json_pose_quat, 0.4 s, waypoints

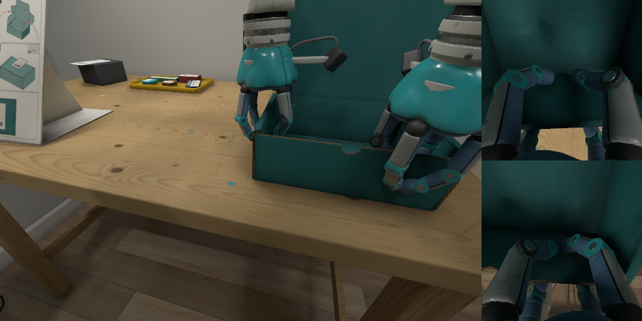R 381 -137 43, 6 1 -100, -75 -66 -5, 0, tips 0 -6 121, 7 0 121, 0 8 123, -7 0 122. L 480 21 43, -1 -8 -100, -79 -61 5, 29, tips 0 22 122, 20 0 122, 0 -21 122, -21 0 122. Base. Head 9 33. Camera 164 14 192, 83 13 -55, 16 -99 0
{"right": {"position": [0.381, -0.137, 0.043], "rotation": [0.016, -0.912, 0.410, -0.028], "gripper": 0.000, "thumb": [0.000, -0.006, 0.121], "index": [0.007, 0.000, 0.121], "middle": [0.000, 0.008, 0.123], "ring": [-0.007, 0.000, 0.122]}, "left": {"position": [0.480, 0.021, 0.043], "rotation": [0.037, 0.897, -0.440, 0.014], "gripper": 0.029, "thumb": [0.000, 0.022, 0.122], "index": [0.020, 0.000, 0.122], "middle": [0.000, -0.021, 0.122], "ring": [-0.021, 0.000, 0.122]}, "base": [0.000, 0.000, 0.000], "head": [0.160, 0.580]}

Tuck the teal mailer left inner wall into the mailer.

{"right": {"position": [0.381, -0.138, 0.033], "rotation": [0.014, -0.913, 0.407, -0.023], "thumb": [0.000, 0.017, 0.102], "index": [-0.026, 0.000, 0.090], "middle": [0.002, -0.029, 0.087], "ring": [0.028, 0.000, 0.088]}, "left": {"position": [0.480, 0.015, 0.100], "rotation": [0.048, 0.897, -0.438, 0.015], "gripper": 0.036, "thumb": [0.000, 0.024, 0.123], "index": [0.024, 0.000, 0.123], "middle": [0.000, -0.025, 0.124], "ring": [-0.025, 0.000, 0.123]}, "base": [-0.001, 0.000, 0.000], "head": [0.172, 0.576]}
